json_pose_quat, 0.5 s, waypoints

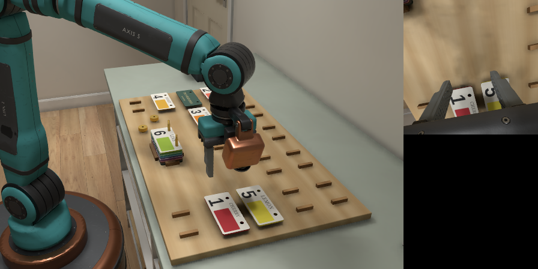R 636 -182 73, 0 0 -100, 92 40 0, 62. Camera 665 -916 565, -9 87 -49, 99 11 0
{"arm": {"position": [0.636, -0.182, 0.073], "rotation": [0.000, -0.547, -0.837, 0.000], "gripper": 0.062}}

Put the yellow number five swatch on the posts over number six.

{"arm": {"position": [0.706, -0.246, 0.063], "rotation": [-0.002, -0.547, -0.837, 0.001]}}
